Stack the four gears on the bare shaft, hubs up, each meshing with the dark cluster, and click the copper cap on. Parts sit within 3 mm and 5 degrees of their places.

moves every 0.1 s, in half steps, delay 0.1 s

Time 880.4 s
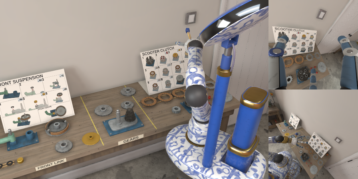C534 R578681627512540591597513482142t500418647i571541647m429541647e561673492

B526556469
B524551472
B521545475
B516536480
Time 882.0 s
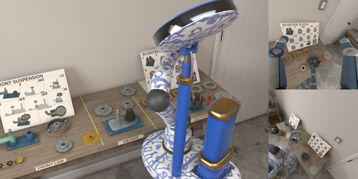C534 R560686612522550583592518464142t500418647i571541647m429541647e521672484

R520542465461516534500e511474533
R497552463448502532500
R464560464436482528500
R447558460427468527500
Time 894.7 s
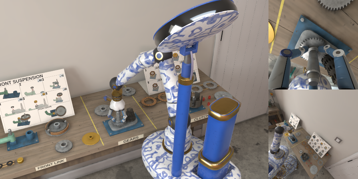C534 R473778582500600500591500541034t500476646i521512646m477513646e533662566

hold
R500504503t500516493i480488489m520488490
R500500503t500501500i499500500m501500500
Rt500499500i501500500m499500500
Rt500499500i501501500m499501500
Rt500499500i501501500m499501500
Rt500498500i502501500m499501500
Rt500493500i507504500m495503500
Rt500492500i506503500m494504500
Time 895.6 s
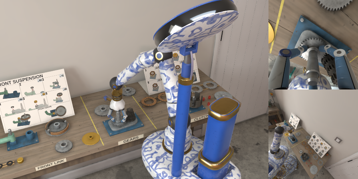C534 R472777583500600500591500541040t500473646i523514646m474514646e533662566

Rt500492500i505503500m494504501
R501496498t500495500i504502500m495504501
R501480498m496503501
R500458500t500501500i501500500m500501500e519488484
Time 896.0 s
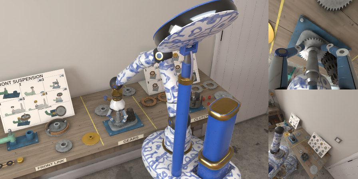C534 R473777583500600500591500541055t500464646i529517646m469518646e533662566

R500432500t500503500m503498500e527480473
R500412500502500501500i499499500e531474453
R502398497508500513500e542462417
R499396494515500523500
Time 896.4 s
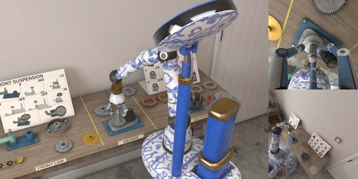C534 R473764583500600501591500541054t500466646i530517646m470518647e538658559

R488398486520500531500
R467412474518500533500
R442444461516498533500
R420476450514498535500
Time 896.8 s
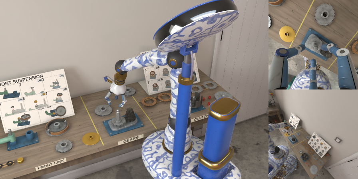C534 R469743580479597514590514542052t500466646i530517646m470517647e546651531

R409494445508498537500
R409502445503498537500
R408504447498496530500
R405502444493494524500
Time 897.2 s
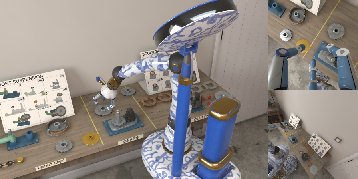C534 R450739569455587520583533544052t500466646i530517646m471517647e546651525

R403498443488494516500
R403500443489496512500
R401506442490496510500e430522546
R403510443490496507500e420524519
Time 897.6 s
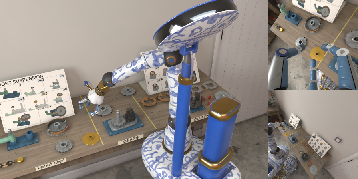C534 R430739557444582514577545545052t500466646i530517646m471517647e539653543

R406522445490498497500e409530514
R414542451489498487500e397542510
R424566458490498476500e387554503
R437582465493500468500e383566492
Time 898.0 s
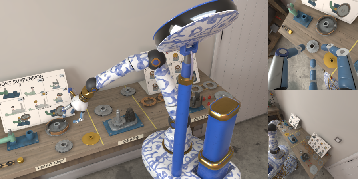C534 R411744546446584507578547543052t500466646i530517646m471517647e520660547

R453598474494500464500e386572480
R467604481495500462500e395578475
R475596487497500463500
R481584492500500463500
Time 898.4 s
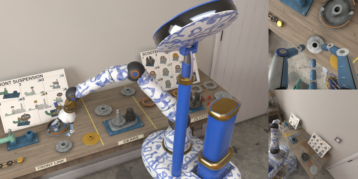C534 R401763540470595502587527541052t500466646i530517646m470517647e496675544

R486564495500500463500
R491544496497500466500
R496524499498500479500
hold
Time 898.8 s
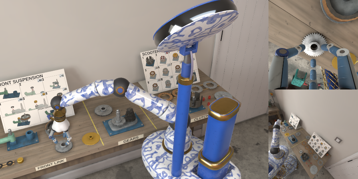C534 R398778538497600500591503541052t500466646i530517646m470517647e479696542

hold
R501498498500500500500
hold
R500500500
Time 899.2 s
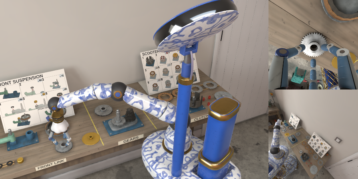C534 R398778538500600500591500541052t500466646i530517646m470517647e478699541

hold
R499508504
R499518509
R500524507
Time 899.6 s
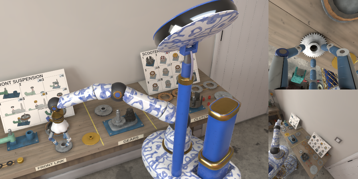C534 R398780538500600500591500541052t500466646i530517646m470517647e478700541

R500524503t500502500i498499500m502498500
R500522500t500504500i496498500m504497500
R500518500t500504500m504497500
R500510500t500504500i496498500m505498500
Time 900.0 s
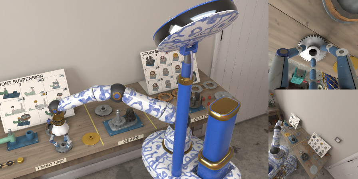C534 R398785539500600500591500541047t500469646i527515646m473515647e477702542

Rt500504500i496498500m504498500
Rt500504500i496498500m504498500
Rt500504500i496498500m504498500
Rt500499500m504498500
Rt500506498i493496498m507496498
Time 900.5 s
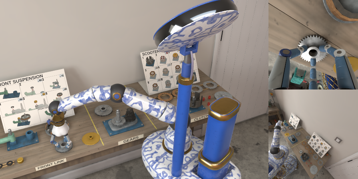C534 R398785539500600500591500541039t500472647i523513647m476514647e477702542

Rt500518492i479487489m522487489
Rt500529485i467481477m534481477
Rt500531483i464479474m536479474
R499498502i465480475
R500492503t500529484
R502480501
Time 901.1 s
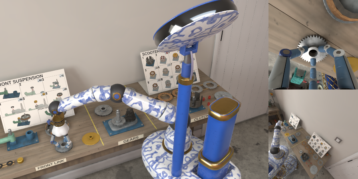C534 R398785539500600500591500541034t500475646i521512645m478513645e477702542

R500466500
R503446500
R507426505
R519408511
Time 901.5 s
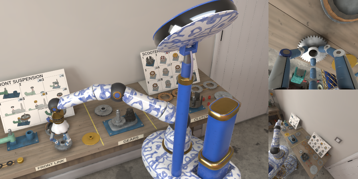C534 R398779539500600500591500541034t500475645i521513645m478513645e478699541

R532398518
R541396522
R545398523
R551402529e550444516
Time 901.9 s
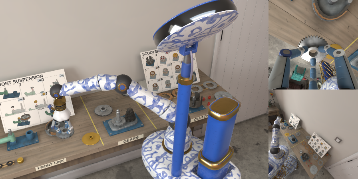C534 R404759542500600500591500541034t500475645i521513645m478513645e485687543

R559410535e558442519
R571428541501502498500e566438518
R584444545
R592466551
